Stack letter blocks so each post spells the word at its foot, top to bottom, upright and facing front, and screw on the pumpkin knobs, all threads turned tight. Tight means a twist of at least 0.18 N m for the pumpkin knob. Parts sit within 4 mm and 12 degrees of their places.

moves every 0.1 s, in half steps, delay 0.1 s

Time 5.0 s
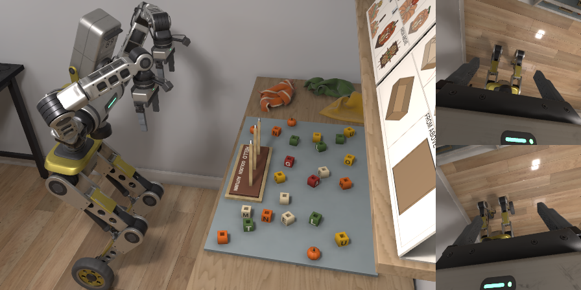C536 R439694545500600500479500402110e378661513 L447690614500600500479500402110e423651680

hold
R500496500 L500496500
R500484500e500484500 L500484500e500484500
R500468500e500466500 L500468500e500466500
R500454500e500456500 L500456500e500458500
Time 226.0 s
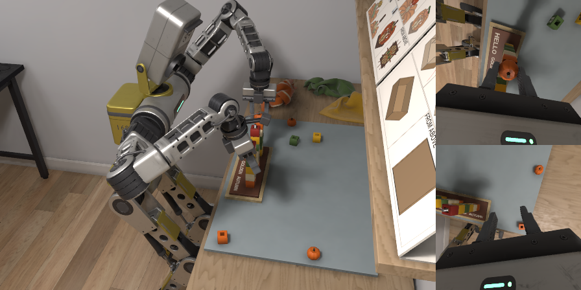C536 R520692479537593508520500402047e442668441 L530710568500600500598500481036e511640636

L500500500500500500490
L500500500500500500490
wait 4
L500500500500530500500
L499498502500562500500e511514508
L500498500500582500500
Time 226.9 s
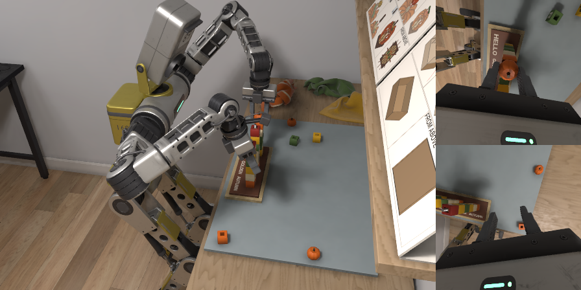C536 R520692479537593508520501402047e442668441 L530710568500600500591500459036e512641637

L500498500500596500500
L500498500500602500500e519526508
L500498500500604500500
L500500500502604501500
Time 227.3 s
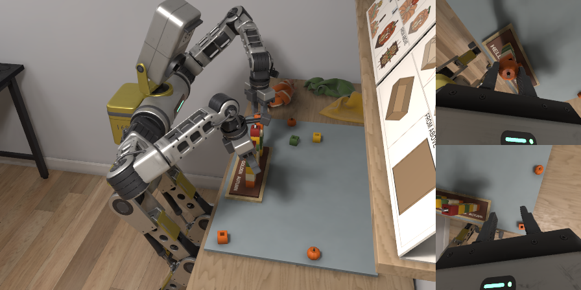C536 R520692479537593508520501402047e442668441 L530710568501600500529500404036e517647639

L500500500502604501500e517524504
L500500500500604500500
L500500500500604500500
L498500499502604501500e513522499
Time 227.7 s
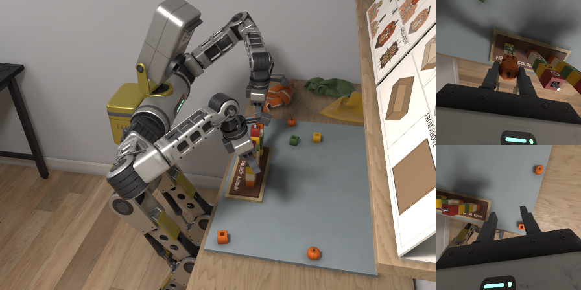C536 R520692479537593508520500402047e442668441 L530710568500600500460500408036e521654640

L498500499502604501500
L498500499500604500500e510518500
L501500498500604500500
L499500497500606500500
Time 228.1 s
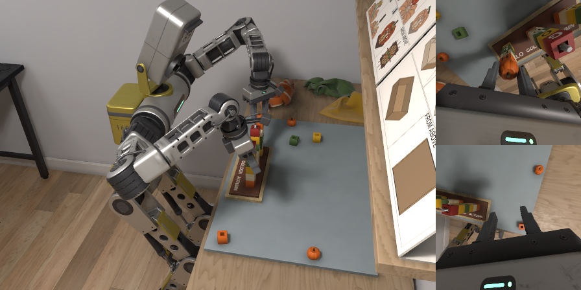C536 R520691479537593508520500402047e442668441 L530710568500600500404500474036e523658640

L498500499500604500500e510520500
L498500499500604500500
L498500499500602500500
L498500499500590500500e507516500
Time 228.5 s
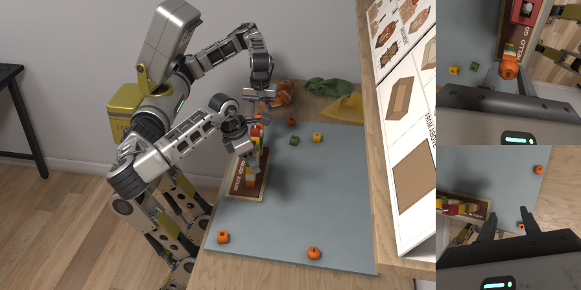C536 R520692479537593508520500402047e442668441 L530711568500600500409500541036e526663640

L498500499500574500500
L498500499500558500500
L499500497499548502500
L498500499499544502500
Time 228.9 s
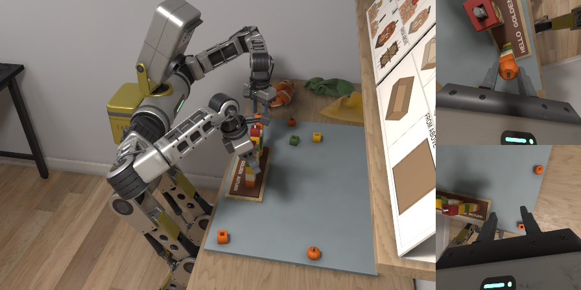C536 R520692479537593508520500402047e442668441 L530711568500600500441500581036e527666640

L498500499500542500500
L498500499500542500500e501502498
L498500499500542500500
L498500499500532500500
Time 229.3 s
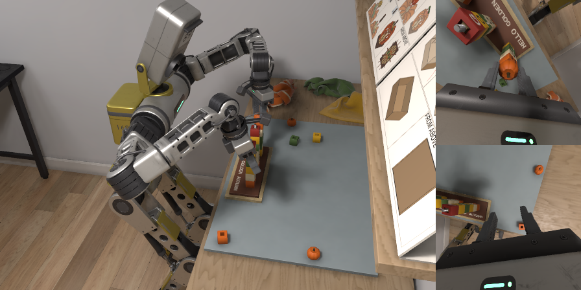C536 R520692479537593508520500402047e442668441 L530711568500600500467500595037e527667639

L500500500500522500500
L500500500500494500500
hold
hold
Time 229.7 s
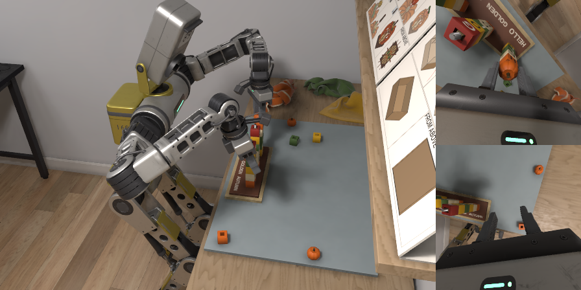C536 R520692479537593508520500402047e441668441 L530711568500600500468500595036e527668639

hold
hold
L500500500500514500500
L502498501500532500500
L502498501500540500500
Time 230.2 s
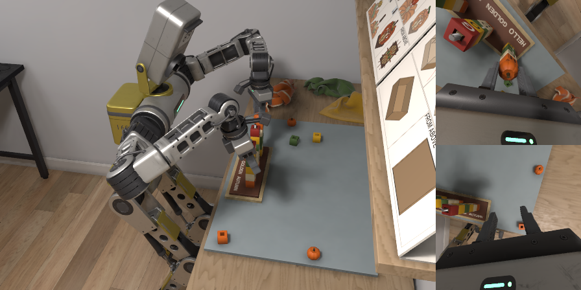C536 R520692479537593508520501402047e442668441 L530711568500600500482500598037e528669639

L500498500500542500500
L498498499500542500500e501502498
L498498499500542500500
L500498500500542500500
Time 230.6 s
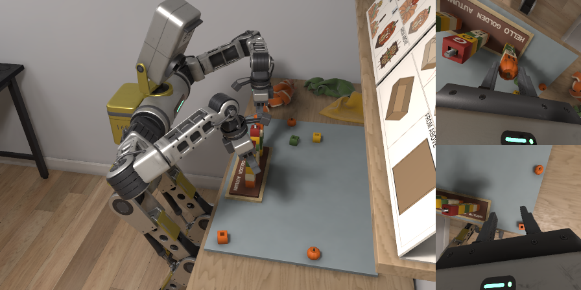C536 R520692479537593508520500402047e442668441 L530710568500600500508500600037e528670639

L500500500500538500500
L500500500500524500500
hold
hold
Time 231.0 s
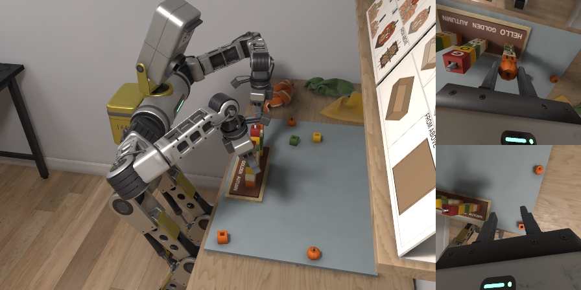C536 R520692479537593508520500402047e442668441 L530710568500600500525500597037e529671639

L500500500500502500512
hold
hold
hold
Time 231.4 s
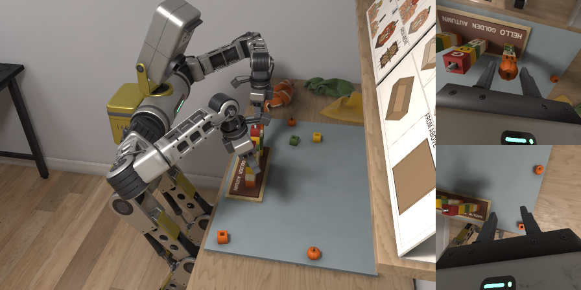C536 R520692479537593508520500402047e442668441 L530710568500600500526500597049e529671639

L500500500500496500500
L500500500500470500500
L500500500500440500500e495486504
L500500500500418500500
L500500500500404500500
